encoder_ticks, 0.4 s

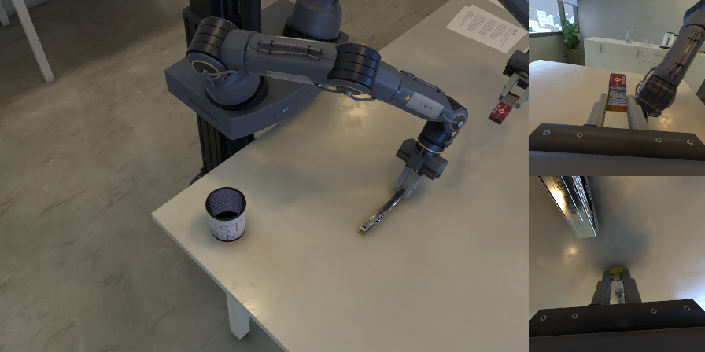R joints -21 85 16 59 -61 81 -28, 521 -4 770, 0 -52 -85, 100 0 0, 17. L joints 31 60 16 55 44 87 63, 610 219 998, 9 -98 -18, -100 -10 1, 29. Torso joints 521. Base. Camera 864 -846 1923, -43 43 -79, 71 70 0
1808,3011,2229,2723,1353,2975,1733,17,2396,2726,2226,2673,2545,3039,2768,29,521,0,0,2048

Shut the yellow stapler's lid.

1942,2857,2308,2909,1385,2783,1705,10,2396,2726,2226,2672,2545,3039,2768,22,521,0,0,2048
